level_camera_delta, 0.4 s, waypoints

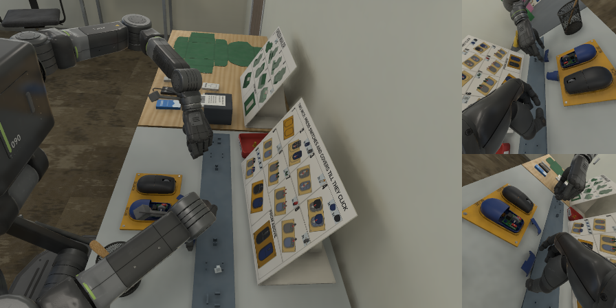R -47 656 452, 0 100 -2, 7 2 100, 46, tips 16 6 124, 15 90 125, 6 43 75, -10 40 66, -21 39 60. L -72 615 704, -1 100 0, -39 0 92, 0, tips 18 -37 106, 18 -57 108, 6 -43 74, -10 -40 66, -22 -39 59. Base. Camera 1493, 5 65 76, 100 -7 0

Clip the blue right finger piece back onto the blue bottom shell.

R500504501500499500498t499501500i500498500m500500500r499500500l499500500 L500500500500500500501t500500500i500500500m500500500r500500500l500500500 B500500500
